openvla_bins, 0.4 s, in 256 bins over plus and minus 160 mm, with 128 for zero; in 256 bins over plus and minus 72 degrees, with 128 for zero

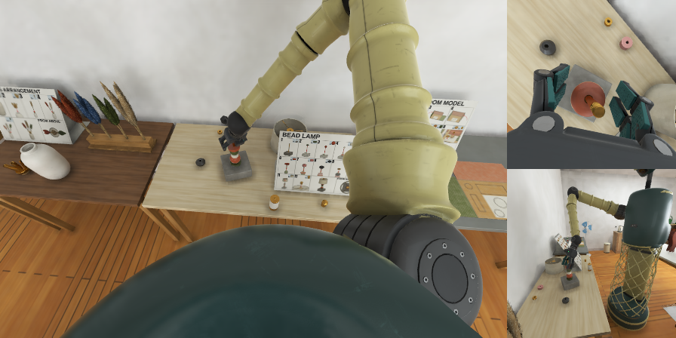R -99 -125 967, -21 17 96, 89 -38 26, 78. Base. Head -30 55. Camera 918, 0 -57 -82

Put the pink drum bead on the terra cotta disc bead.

136 136 112 128 128 128 165 128 128 128 128 128
